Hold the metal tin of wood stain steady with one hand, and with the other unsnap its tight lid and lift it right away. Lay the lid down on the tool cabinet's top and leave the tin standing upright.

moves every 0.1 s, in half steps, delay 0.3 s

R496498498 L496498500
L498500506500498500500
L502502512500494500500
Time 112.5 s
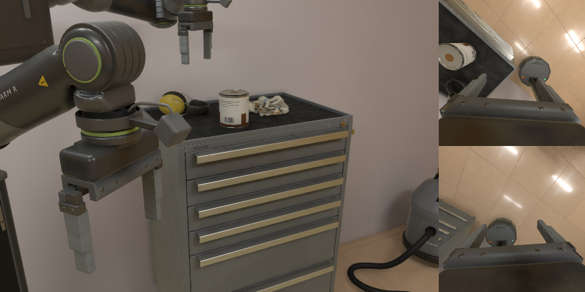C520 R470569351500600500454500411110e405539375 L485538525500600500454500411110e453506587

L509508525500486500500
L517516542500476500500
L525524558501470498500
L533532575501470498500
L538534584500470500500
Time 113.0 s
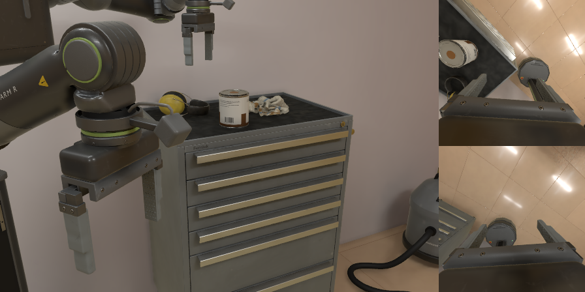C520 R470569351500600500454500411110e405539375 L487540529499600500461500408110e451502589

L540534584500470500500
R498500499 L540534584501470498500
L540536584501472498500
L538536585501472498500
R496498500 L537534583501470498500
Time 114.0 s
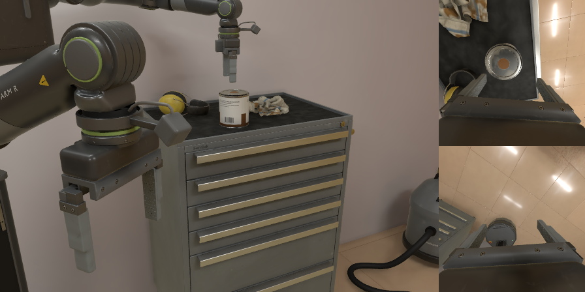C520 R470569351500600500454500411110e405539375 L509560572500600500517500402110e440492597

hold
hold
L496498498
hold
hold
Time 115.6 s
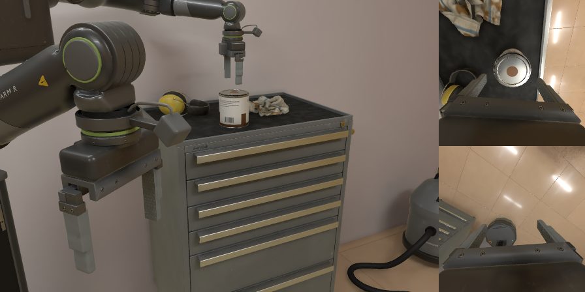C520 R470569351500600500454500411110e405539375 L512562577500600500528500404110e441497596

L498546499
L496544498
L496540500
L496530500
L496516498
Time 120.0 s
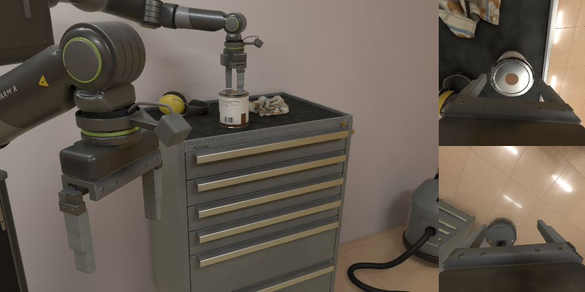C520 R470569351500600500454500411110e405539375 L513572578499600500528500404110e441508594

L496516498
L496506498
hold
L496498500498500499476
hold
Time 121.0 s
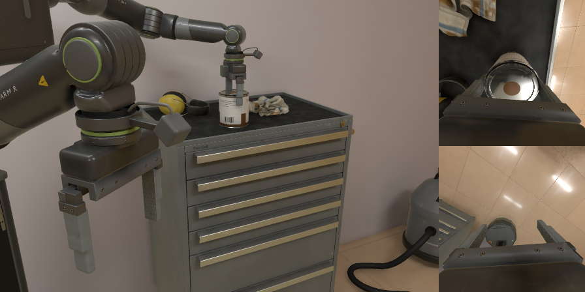C520 R470569351500600500454500411110e405539375 L513580578500600499528500404102e441515592

hold
L496494500
L496486500
L496474500
L496454498503498499500
L495440496
L494442498
L494458498
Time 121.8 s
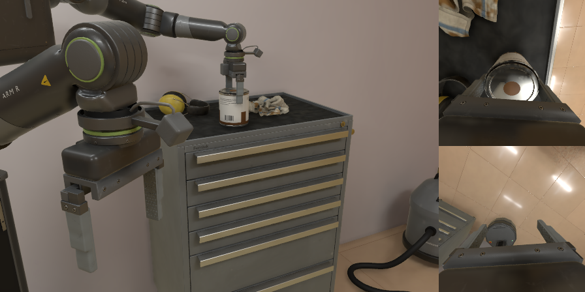C520 R471569351500600500454500411110e405539375 L513578578499600500528500404102e441513593

L496476498
hold
hold
hold
R497500503500498496500 L497490492
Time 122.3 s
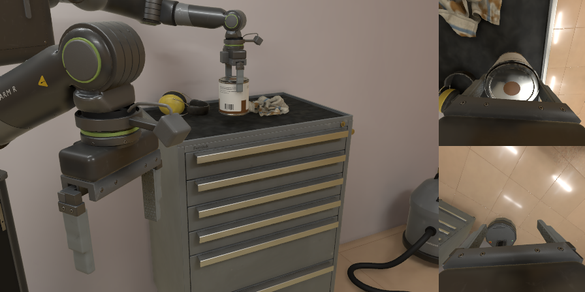C520 R470569351500600500454500411110e405539374 L513569578500600500529500404102e441504595

R501502507500496489500 L501490483
R507504514500492480500 L508492466
R513504521501486472500 L515496450
R520506530501484468500 L523498431
R523508538501486468500 L526496418
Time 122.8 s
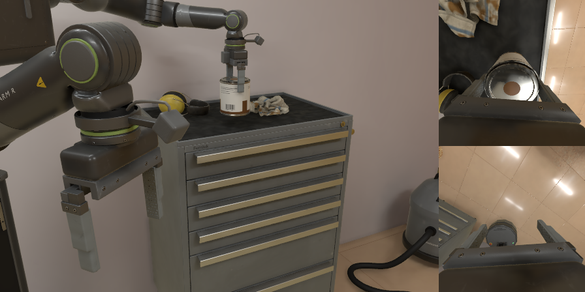C520 R471569352505600499456502410110e404541375 L514569576500600501529501404102e442506594

R522508540500486470500 L528496408
R522506540500486470500 L531498402
R521506542503486468500 L529496397
R520506541503486468500 L526494398
R520506541500486470500 L524494397
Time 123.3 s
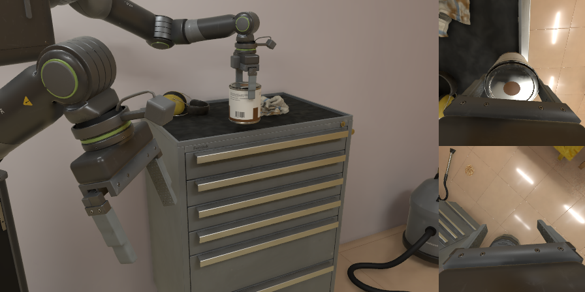C520 R478571362534594502471512405110e397550381 L522570555500600501529501404102e451522581

R520506541500486470500 L520494398
R521504544501486468500 L518494397
R519504543501486468500 L516492396498502499500
R519502543500486470500 L512490394
R519502543500486470500 L508490395
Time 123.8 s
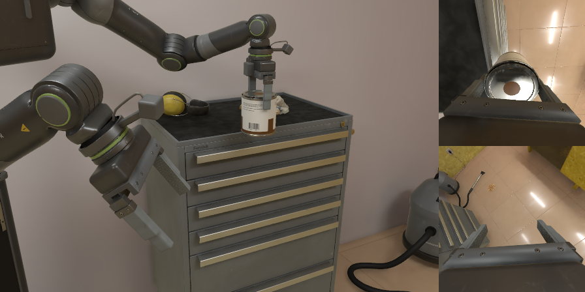C520 R485573374559580509489519402110e390559390 L530571527500600501529501404102e463535557

R519504543501486468500 L503490395
R517504542501486468500 L502488394
R517502542501486468500 L499488395
R516500544501486468500 L494490395
R516502544500486470500 L488490395
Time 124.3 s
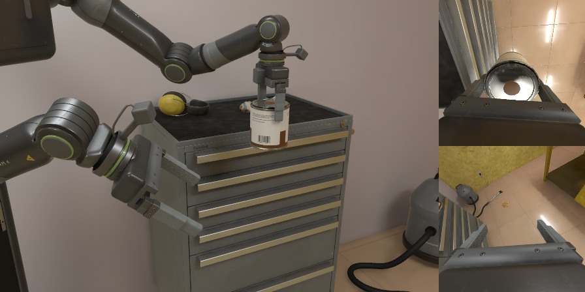C520 R491575386578560518508519402110e383565400 L533571498500600501528501404102e470540530

R516502544500484470500 L484488395
R516500544500484470500 L481490396
R514500543501486468500 L477492397
R514500543501486468500 L472490397
R512502542500486470500 L469490398499500497500
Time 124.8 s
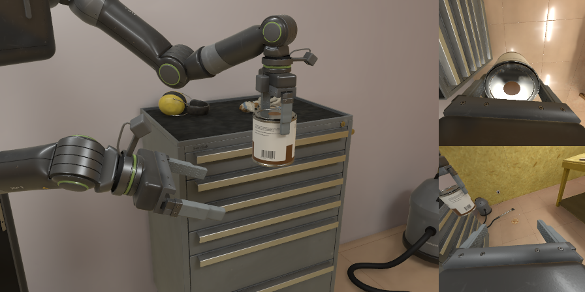C520 R498576399589532532529513405110e380567409 L532570466500600500528501404102e471538502

R510498537500486470500 L465492398
R507496529500486470500 L462492401
R503494519499490476500 L461490407
R500494511500494485500 L464492415
R497496507 L468492432
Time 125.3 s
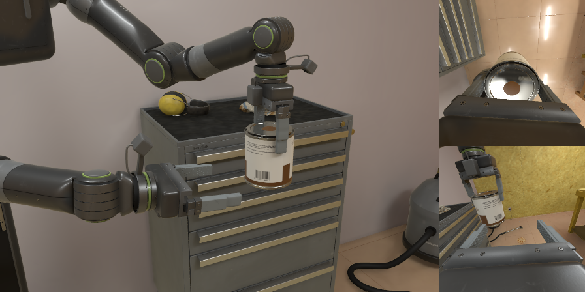C520 R502577409590508543542504409110e382567411 L525571440501600500528500404102e467534485

L474492450
L481492468
L486490481
L492492494
L496492500
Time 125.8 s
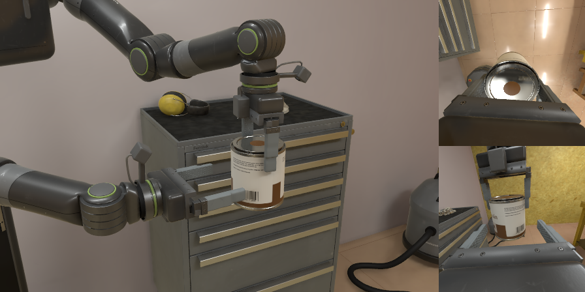C520 R503576411589500546546500411110e385565410 L517571420501600500528500404102e463528470

hold
hold
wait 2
R493496501
R492494503 L496492505
hold
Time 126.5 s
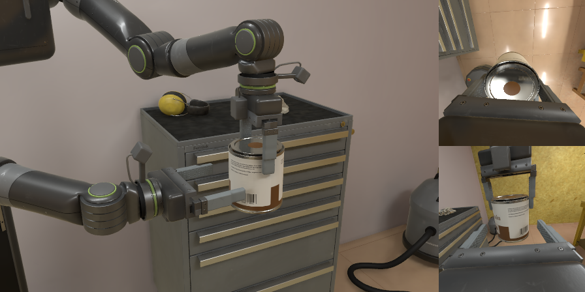C520 R503577411589500546546500411110e385565410 L517571418501600500528500404102e462526468

hold
hold
R502496505
R511496509
R523498516
R536500524
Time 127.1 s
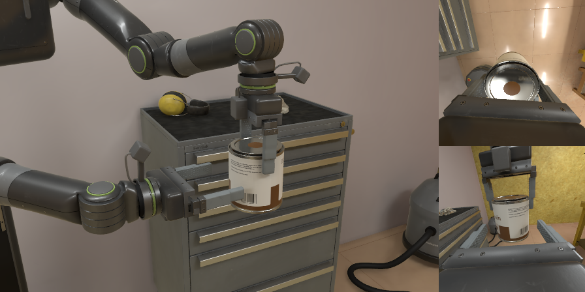C520 R502576411589500546546500411110e384566410 L517571419501600500528500404102e462527469

R541498526
R543496527
R541496526
R538496523
R525496517
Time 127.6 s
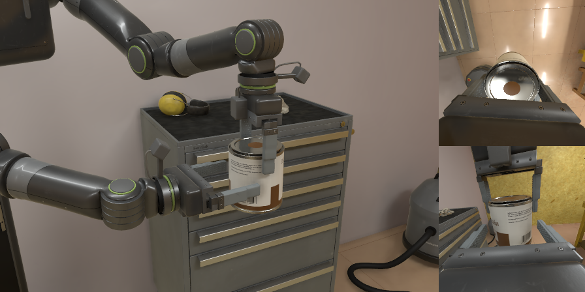C520 R511577416589500546546500411110e392562410 L517571419501600500528500404102e462527469

R515496511
R504496506
hold
hold
R493496501498500499476
